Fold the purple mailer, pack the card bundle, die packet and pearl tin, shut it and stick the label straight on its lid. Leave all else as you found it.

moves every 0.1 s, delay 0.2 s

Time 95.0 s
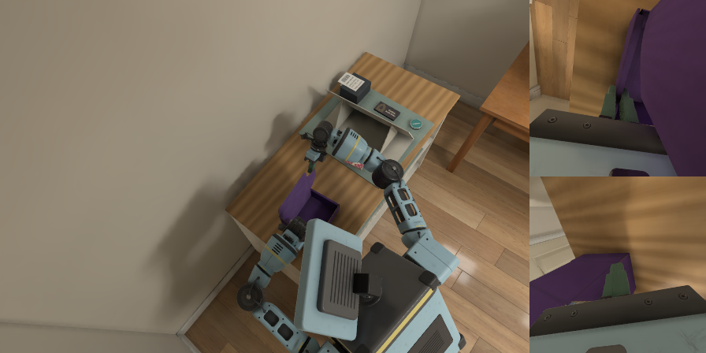C563 R496855425471587459551550570000e572827404 L484878351500600500558500581009e437828289

hold
hold
R500500499
R501499499
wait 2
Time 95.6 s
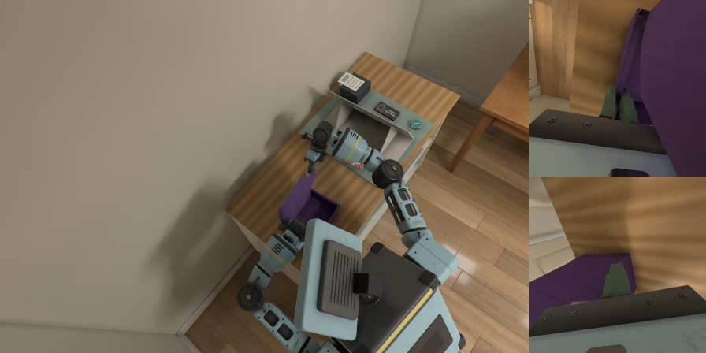C563 R496855425471586459551550570000e573827404 L484878351500600500558500581009e437828289

hold
R506500496
R513501491
R517501488501500502500
R518500486502502504500
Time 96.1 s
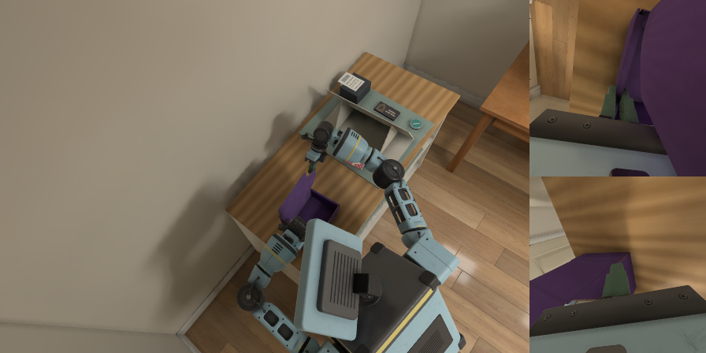C563 R499855423471587460551550570000e577828405 L484878351500600500558500581009e437828289

R515500481505505507500
R510500477508508510500
R504500473511509511500
R498501470514509510500e540502493
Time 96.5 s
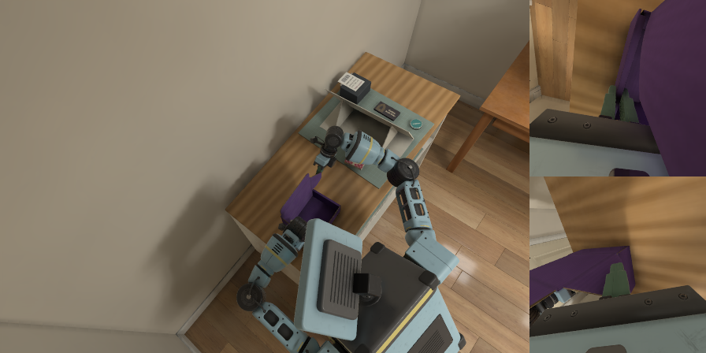C563 R506855416458586469551550570000e597833406 L484878351500600500559500581009e437828289

R492501468517508509500e529497494
R488501470519507508500
R481501476520507507500
R475500483519506507500
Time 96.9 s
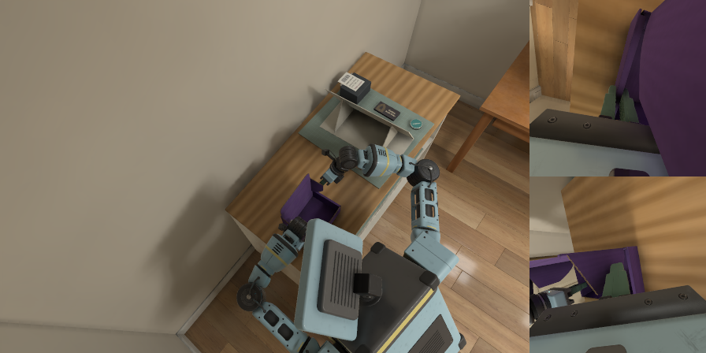C563 R504855404443582498553540575000e609832404 L484878351500600500559500581009e437828289

R470500492514503504500
R468500500509501499500
R470500507505500497500
R475500510
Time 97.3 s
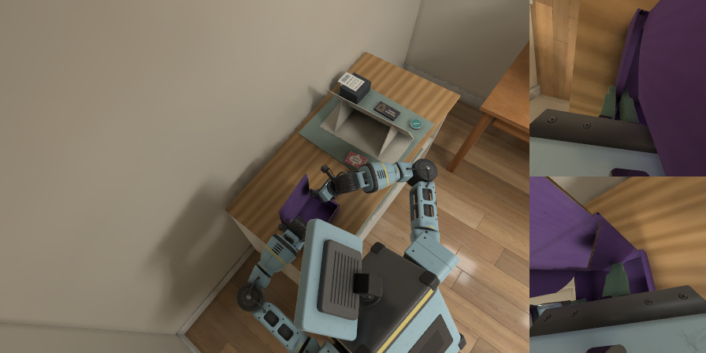C563 R492855399438576519556527578000e599832406 L484878351500600500558500582009e437828289

R484500509
L501500500500502500500
R511500495
R529500486e530498498
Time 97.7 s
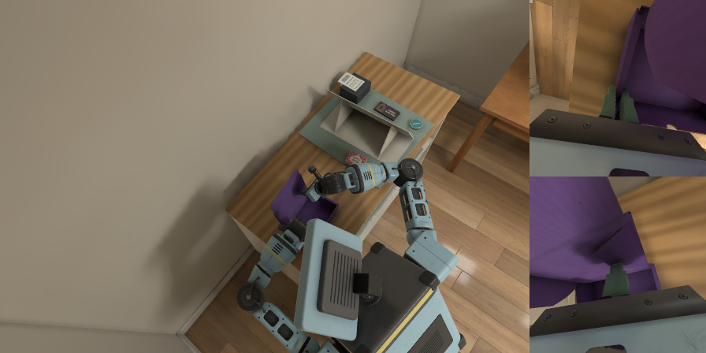C563 R485855402439577520556525579000e592832406 L484878351500600500557500582009e437828289

R540501492493498499500e541498495
R542501504483496498500e544500492
R530500508484497499500
R512500505
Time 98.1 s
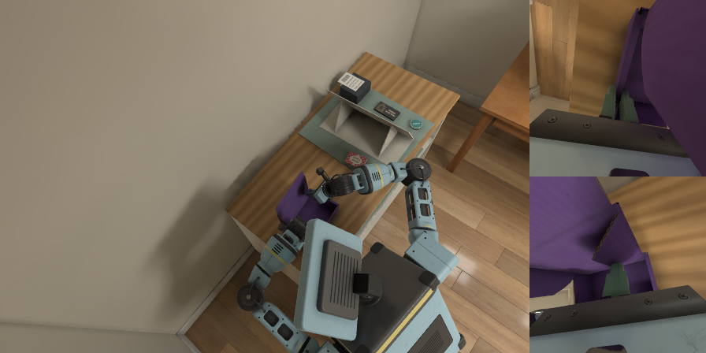C563 R500855400440579509555533577000e607832405 L484878351500600500559500581009e438828289

hold
hold
hold
R522500502 L500500500500500500519
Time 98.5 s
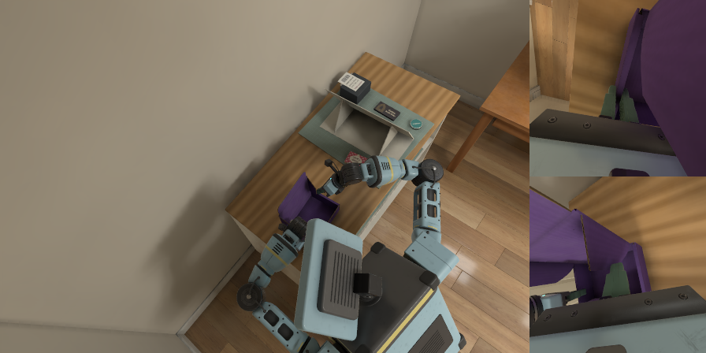C563 R503855401440580503554537576000e610832404 L484878351500600500559500581009e438828289

R543501505 L501497500
R550503512 L505482496
R545505520500499499540 L507466491
R540507529502498495540 L499463480
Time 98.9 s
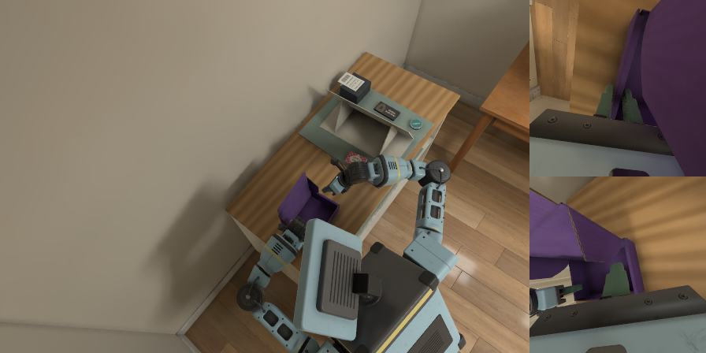C563 R515855404440580504554537576000e625832399 L484877351500600500558500581028e438826289

R535508535504498491540 L490468471
R530509539506497489540e504500498 L485470466e482483474
R527510542507497488540e498499502 L486472468e483483474
R526510542507497488540e493500504 L492483481
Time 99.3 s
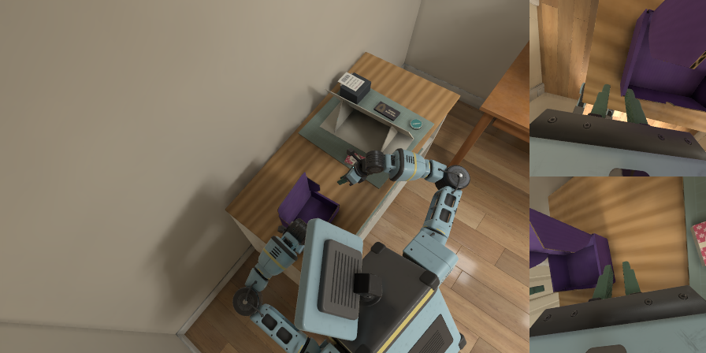C563 R533859420449586507554526580041e633832396 L482860339500600500558500581028e433818281

R526509543506497488532e492499505 L497494494
R525511543506497488500 L500500500
R524513541506497489500
R520522533505498492500
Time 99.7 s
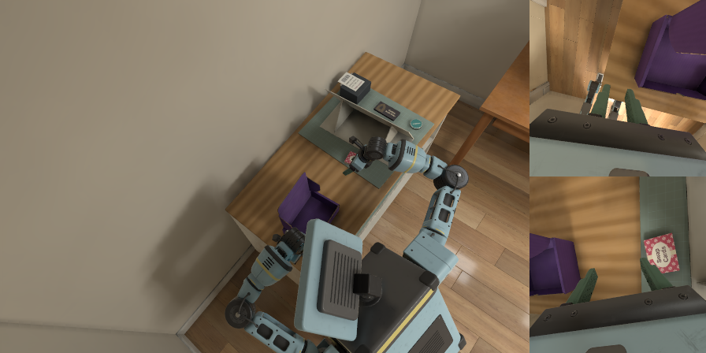C563 R544863440464592514553509584087e630832397 L481855334500600500558500581028e430816277

R515530524503500496500
R507521513 L500500500
R502507504
hold
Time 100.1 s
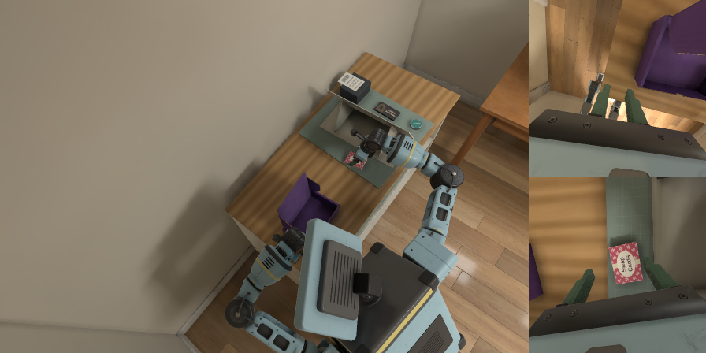C563 R550873451471594517552501585087e628834398 L481855334500600500558500581028e431816277

hold
hold
hold
hold
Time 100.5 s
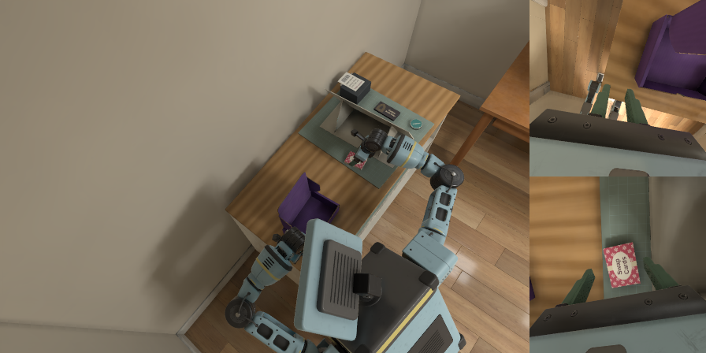C563 R550873451470594518553501585087e629834398 L481855334500600500558500581028e430816277

hold
L500499499
R500499500
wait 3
R500513502500500499496
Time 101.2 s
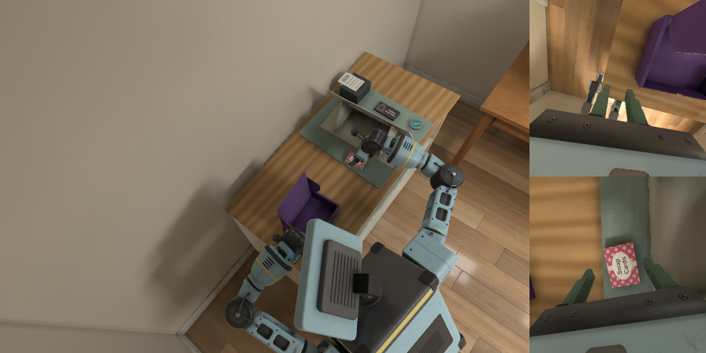C563 R550873451470594518553501585087e629834398 L481855333500600500558500581028e430816277

R500527504500501499500
R500532504500501500497
R500529502
R501517500500501500500
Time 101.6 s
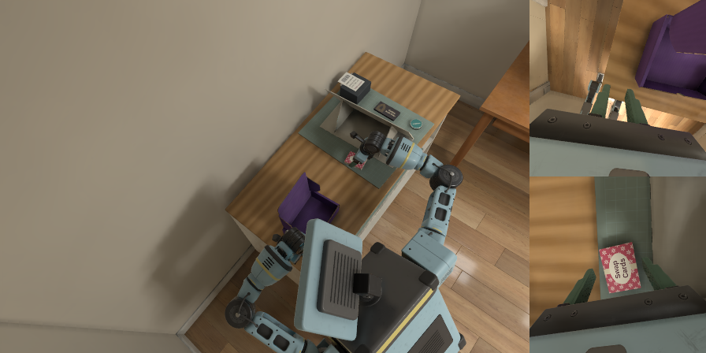C563 R549882452471594518553500585080e628836398 L481855333500600500558500581028e430816277

hold
R500502500
R500502500500500500496
hold
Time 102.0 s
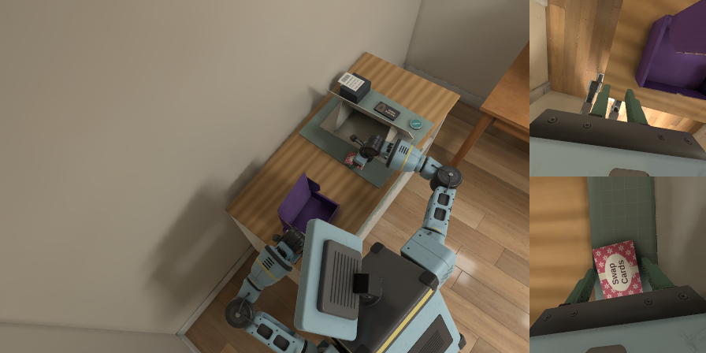C563 R550886452471594519554500584080e628837398 L481855333500600500558500581028e430816277

R500502500500500500496
hold
R500502501499500500496
hold
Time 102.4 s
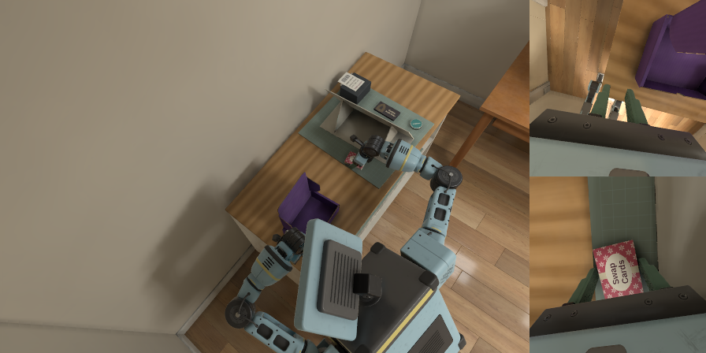C563 R550886452471594519554500584069e629837398 L481855333500600500558500581028e430816277

R500502500500500500496
hold
R499502499500500500496
hold
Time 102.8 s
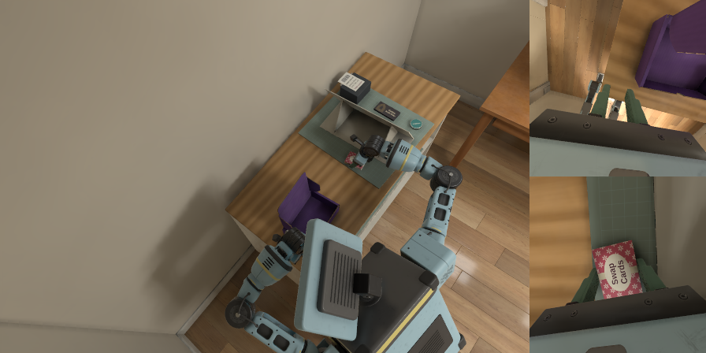C563 R550886453471594519554500584064e629837398 L481855333500600500558500581028e430816277

R500498500499500500496
R500482500
R499465500
R500472500
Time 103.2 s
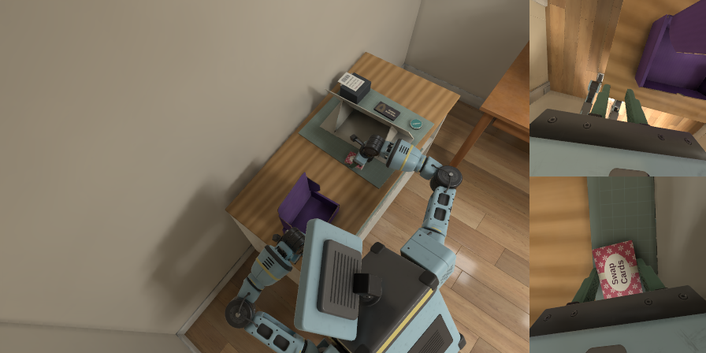C563 R550881453471594518554501584064e628837398 L481855334500600500558500581028e430816277

R500490500e499494501
hold
hold
R499478498
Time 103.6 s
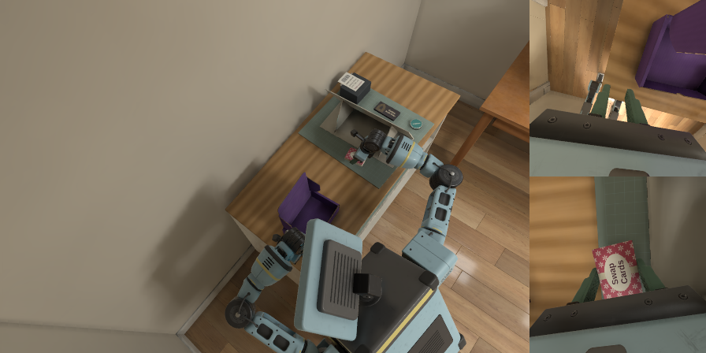C563 R550876453471594518554501584064e628834398 L481855333500600500558500581028e430816277

R496459492
R489466477
R483484462500501500500
R480494454500502500500
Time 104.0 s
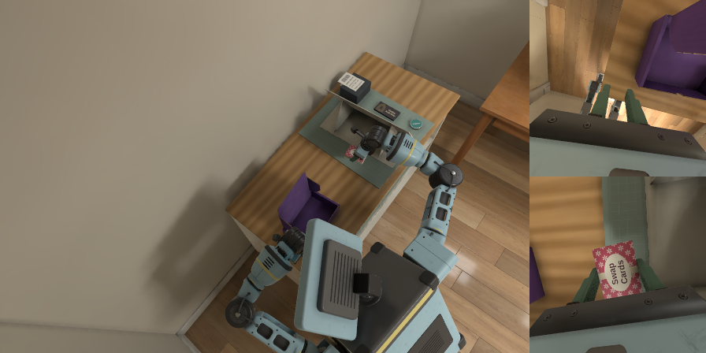C563 R547864448471594518554501584064e627832398 L481855333500600500558500581028e430816277

R479499452
R478501452499501500500
R478501452e492497504
R478501452499501500500e488497506
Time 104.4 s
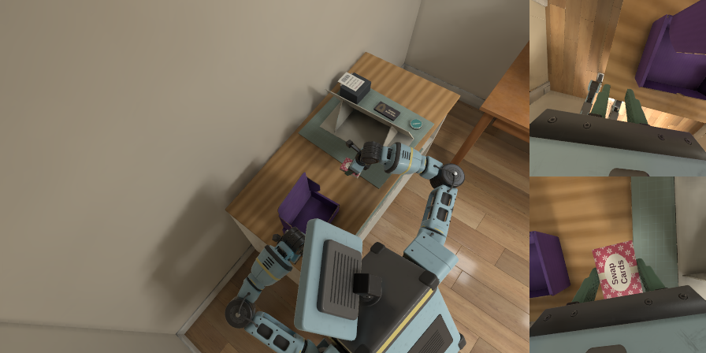C563 R539863426471594519556500583064e627832398 L481855333500600500558500581028e430816277

R478501453e485498507
R476501454500501500500e477500510
R473501456e470500512
R468502460e461500514
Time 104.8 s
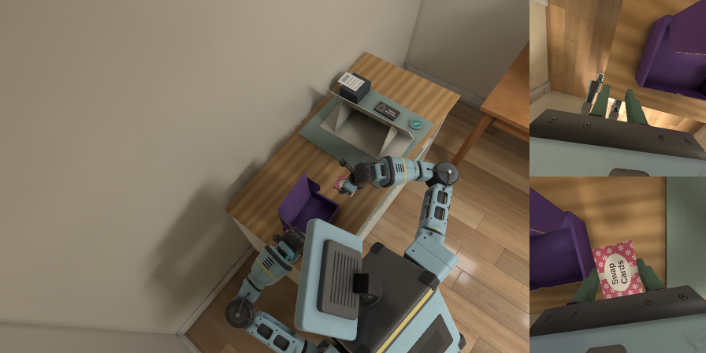C563 R529863402472594520558500582064e620831401 L481855333500600500558500581028e430815277

R462500465499500500500e452496513
R459501469
R458504474
R464518489
